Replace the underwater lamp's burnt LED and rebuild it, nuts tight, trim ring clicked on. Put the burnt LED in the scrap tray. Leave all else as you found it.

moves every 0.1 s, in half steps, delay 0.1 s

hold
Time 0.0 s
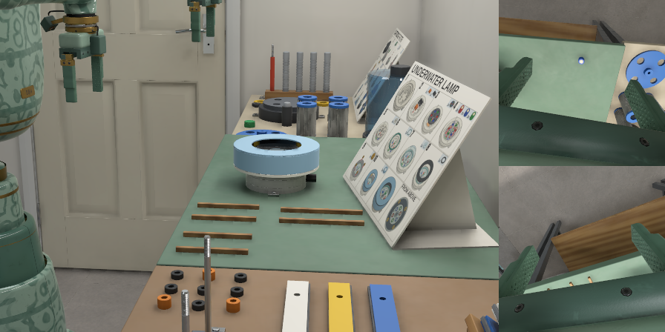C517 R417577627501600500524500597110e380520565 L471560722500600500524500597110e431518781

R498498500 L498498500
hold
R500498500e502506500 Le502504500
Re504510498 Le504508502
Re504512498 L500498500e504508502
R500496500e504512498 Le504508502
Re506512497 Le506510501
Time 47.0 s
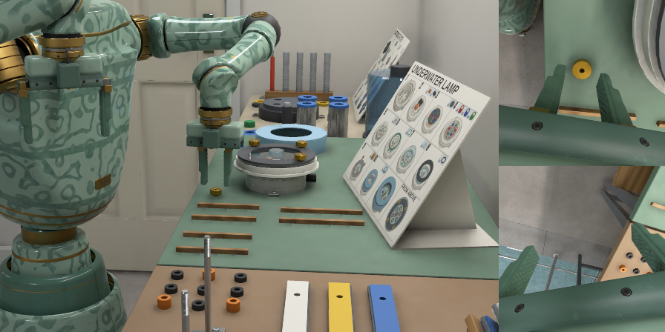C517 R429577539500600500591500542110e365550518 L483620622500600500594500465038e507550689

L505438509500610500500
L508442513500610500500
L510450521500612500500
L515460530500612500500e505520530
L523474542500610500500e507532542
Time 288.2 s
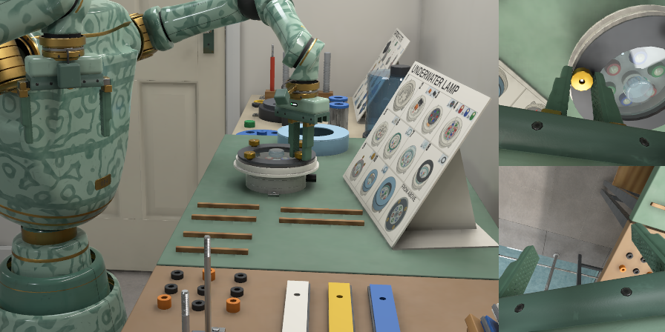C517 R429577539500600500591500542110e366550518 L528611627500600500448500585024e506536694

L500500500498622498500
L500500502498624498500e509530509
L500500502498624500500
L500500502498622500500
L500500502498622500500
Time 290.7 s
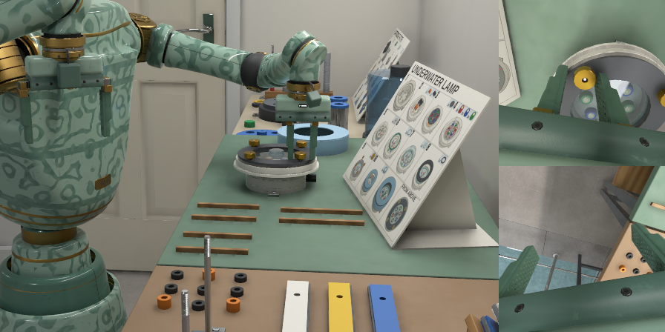C517 R430577539500600500591500542110e366550518 L528611628500600500401500510034e506576694

L498498498500492500500
L498498500500450500500
L500498500500404500500
L498496500500382500500
L498496500500378500500
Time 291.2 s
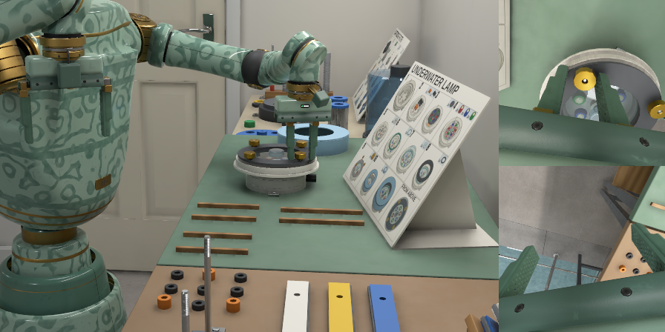C517 R429577539500600500591500542110e366550518 L528611627500600500406500465034e507571695

L500498500500378500500
L500498500500378500500
L498498500500376500500
L498498502500378500500
L498498502500378500500
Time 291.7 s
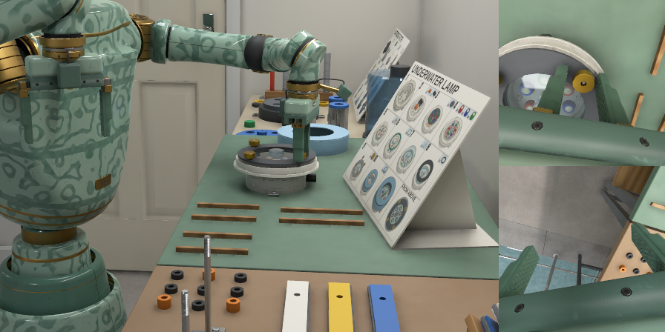C517 R429577539500600500591500542110e366550518 L527611627500600500479500402034e508564697

L500496500500378500500
L500496500500378500500
L498498500500378502500
L498498500500378502500
L498498500500378500500
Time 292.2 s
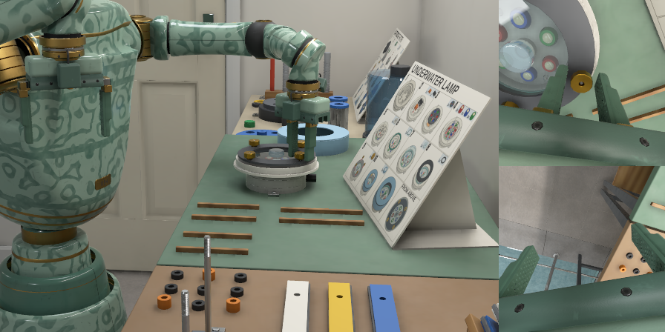C517 R429577539500600500591500542110e366550518 L527611627500600500585500448034e509554698

L498498500500378500500
L498498500500378500500
L500496498500378502500
L500496500500376502500
L498498500500378500500
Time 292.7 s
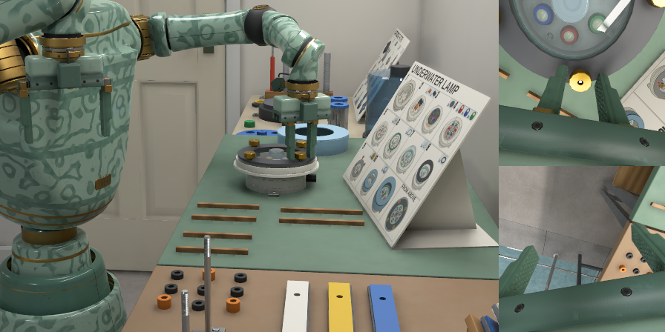C517 R429577539500600500591500542110e366550518 L527611627500600500584500554034e508546697

L498498500500378500500
L498498500500378502500
L500498500500378502500
L498498500500378500500
L498498500500386500478
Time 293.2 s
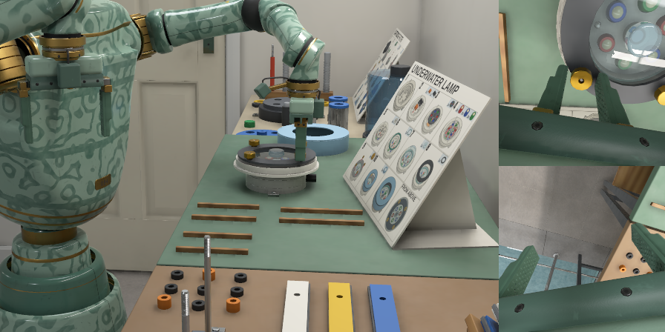C517 R429577539500600500591500542110e366550518 L528610627500600500487500599034e506537694

L498498500500428500500
L500498502500474500500
L500498502500496500500
L500498502500508500500
L500498502500550500500
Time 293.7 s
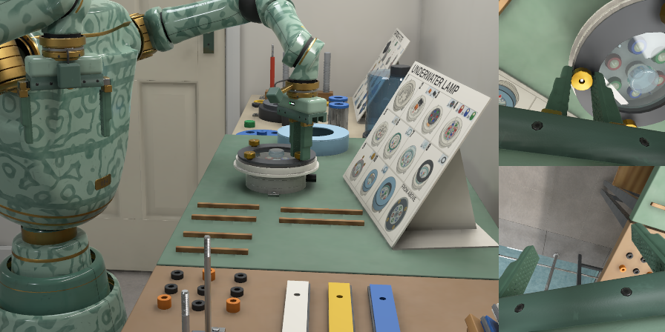C517 R429577539500600500591500542110e366550518 L527610627500600500447500585023e505535694

L500498502500596500500
L500498502500618500500e508528513
L500498502500622498500
L500498502498622498500
L500498502498622500500
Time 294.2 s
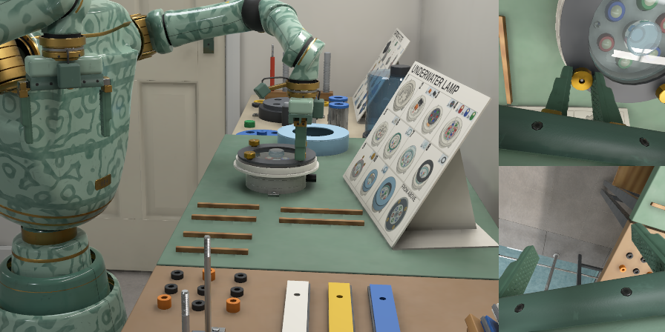C517 R429577539500600500591500542110e366550518 L527610627500600500534500594023e507543696

L500498502500622500500
L500498504500622500500
L500498504498624500500
L500498504498622500500
L500498504500622498500
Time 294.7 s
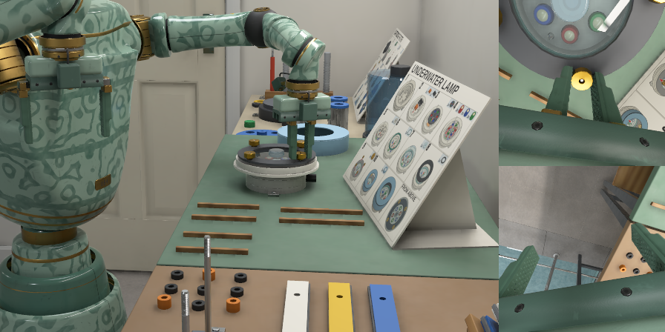C517 R429577538500600500591500542110e366550518 L527610627500600500598500520023e509550697

L502498504500622498500
L502498504500622498500e500524500
L502498504500622498500
L502498504500622498500
L502498504500624498500
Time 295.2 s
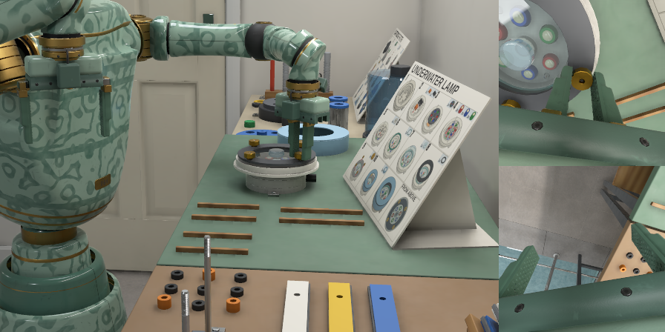C517 R429577538500600500591500542110e366550518 L527610627499600500553501415023e509560697

L503500506498624498500
L503500506498624498500
L503500506500622498500
L503500506500622498500
L503500506500622498500
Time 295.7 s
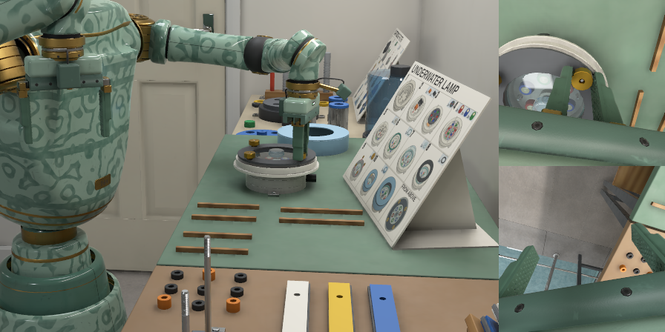C517 R429577538500600500591500542110e366550518 L527610627499600500446500416023e508568696

L503500506500622498500
L503500506500622498500
L503500506500614498510
L503500506500574500500
L500500504500528500500
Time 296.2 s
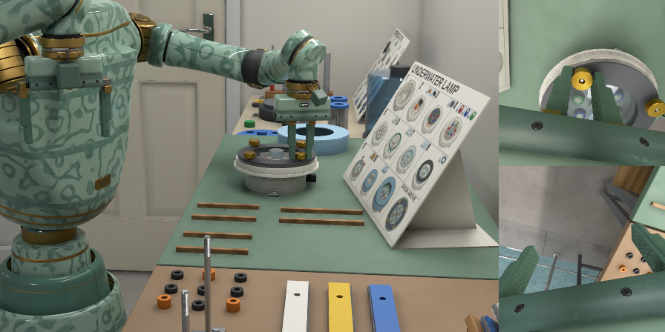C517 R429577538500600500591500542110e366550518 L527610627500600500400500499031e506574694

hold
hold
hold
hold
L498498500500450500500
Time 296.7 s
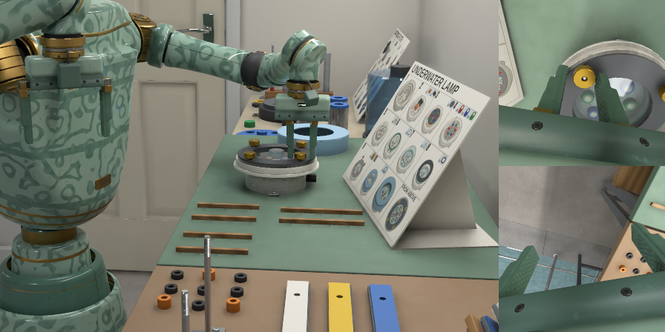C517 R429577539500600500591500542110e366550518 L528610627500600500401500511033e506575694

L498498498500400500500
L498498500500380500500
L500498500500378500500
L500498500500378500500e505476508
L498498500500378500500
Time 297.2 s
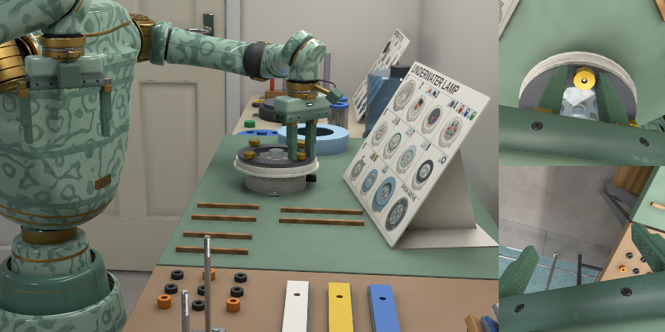C517 R429577539500600500591500542110e366550518 L527610627500600500430500428033e508567696

L498498500500378500500
L500498500500376500500
L498498500500376500500
L498498500500378500500
L498498500500378500500
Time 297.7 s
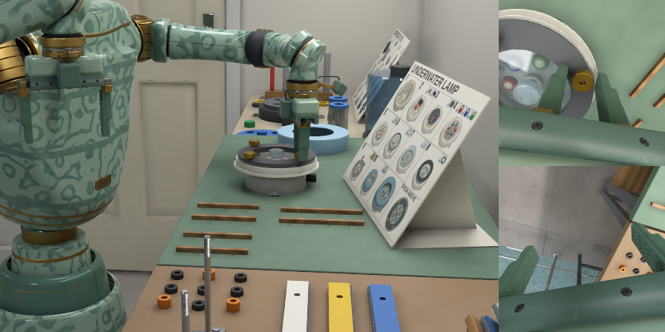C517 R429577539500600500591500542110e366550518 L527611627500600500535500406033e509559697

L500498500498378500500
L498498500498378500500
L498498500500380502500
L498498500500378502500
L498498498500378502500
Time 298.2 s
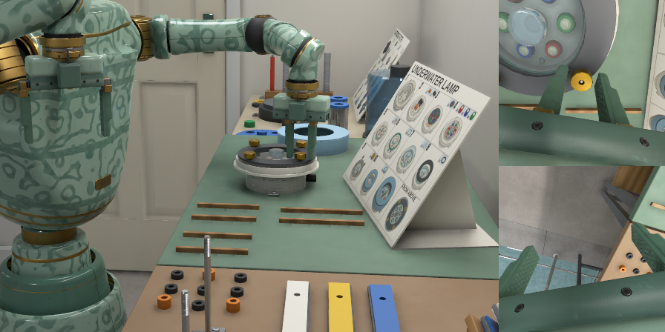C517 R429577539500600500591500542110e366550518 L527611627500600500598500479033e509553698

L498498498500378502500
L500498500500378500500
L498498500500378500500
L498498500500380500500
L498498500500378502500
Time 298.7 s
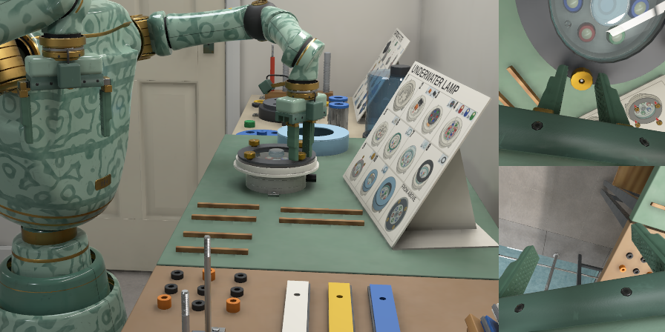C517 R429577539500600500591500542110e366550518 L527611627500600500553500585033e507543696

L498498500500376502500
L498498500500378502500
L500498500500386500479e488462483
L500498500500426500500
hold
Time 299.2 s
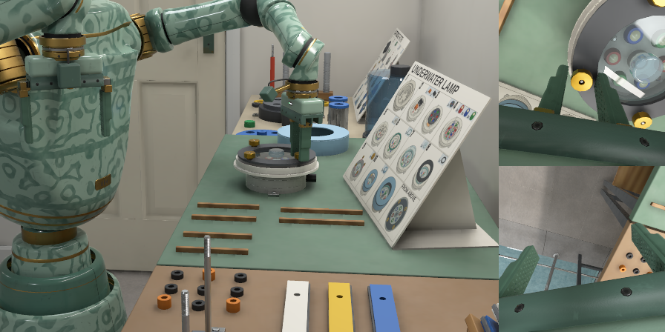C517 R429577539500600500591500542110e366550518 L527611627500600500451500587024e505534693

L500498500500496500500
L498498500500508500500
L498498500500550500500
L500498500500596498500
L500498500500618498500
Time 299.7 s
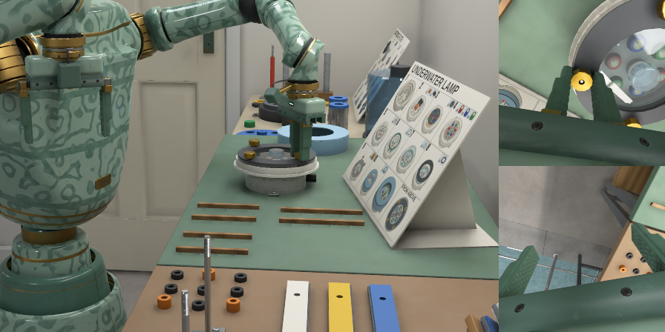C517 R429577539500600500591500542110e366550518 L527611627500600500468500595024e506537694

L500498500498624500500
L500498500498622500500
L500498500498624500500
L500498500498622498500
L500498500498622498500
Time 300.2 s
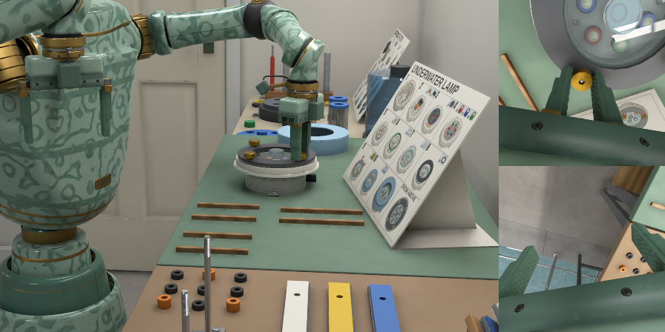C517 R429577539500600500591500542110e366550518 L527611627500600501572500570024e508547697

L500498500498622500500
L500498500498622500500e502524504
L500498500498622500500
L500498500500624500500
L500498500500622500500
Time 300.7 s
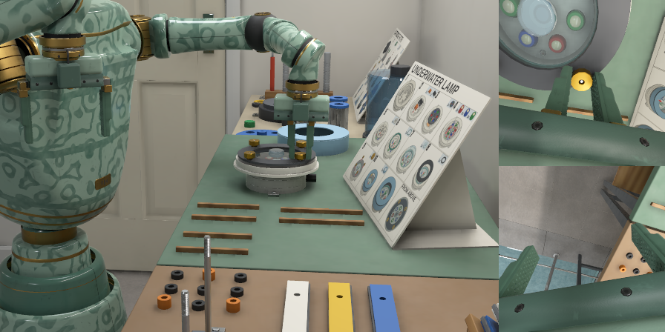C517 R429577539500600500591500542110e366550518 L527611627500600500597500476024e509553697

L500498500498624500500
L498498500498622500500
L498498502498622498500
L498498502498622498500
L498498502500624498500
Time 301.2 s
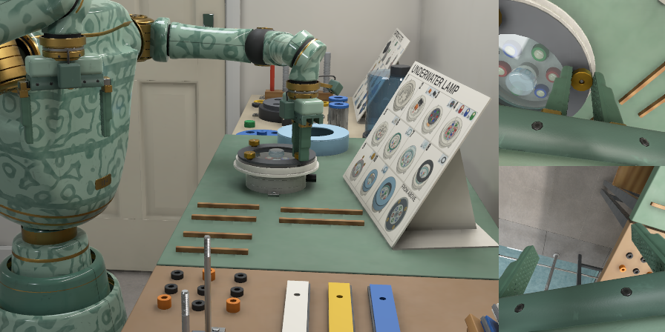C517 R429577539500600500591500542110e366550518 L527611627500600500511500401024e509563697

L498498502500624500500
L498500502500624500500
L498500504498624500500
L500500504498622500500
L500500504500622500500
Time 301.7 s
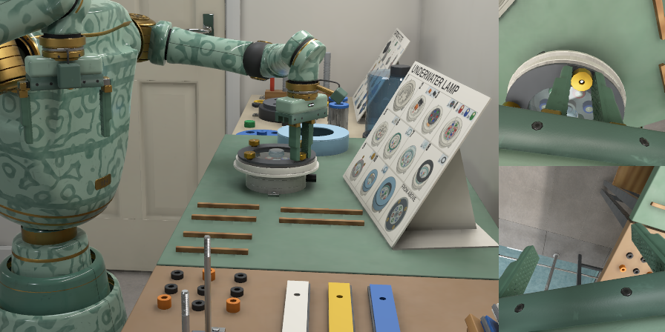C517 R429577538500600500591500542110e366550518 L527611626500600500415500448024e507571695

L500500504500614500510
L500500504500572500509
L498500502500528500500
hold
L498498500500492500500
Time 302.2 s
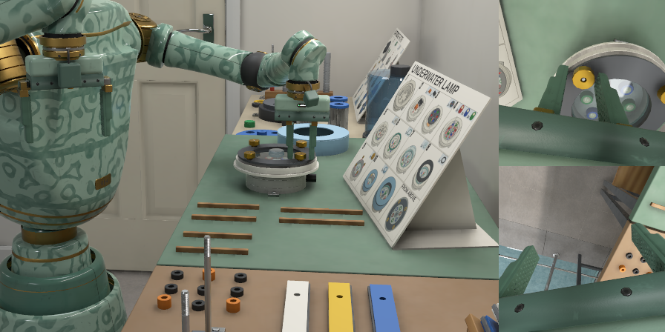C517 R429577539500600500591500542110e366550518 L527611627500600500401500511033e506575694

L498498500500450500500
L500498502500404500500
L500498500500382500500
L498498500500378500500e505474508
L498498500500376500500
